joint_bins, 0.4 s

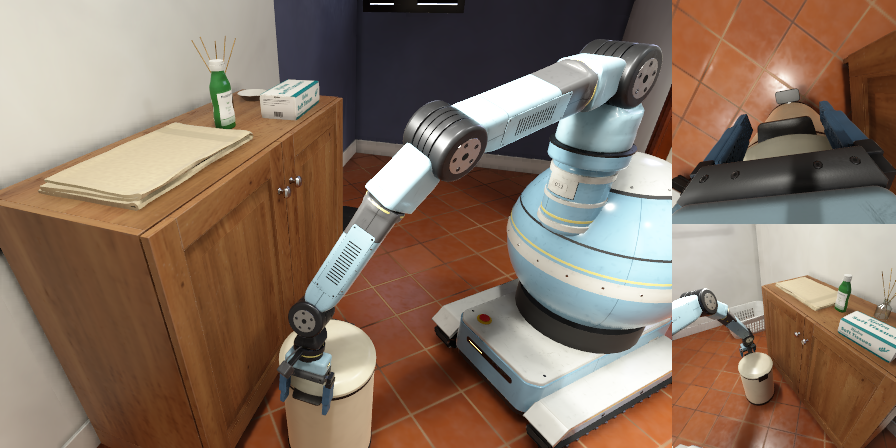R joints -6 93 -13 59 60 26 89, 950 30 356, 20 19 -96, 71 -71 0, 93. Camera 1135 608 1185, -36 -78 -51, -91 43 -1

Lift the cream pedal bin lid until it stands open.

128 128 128 128 128 129 129 222
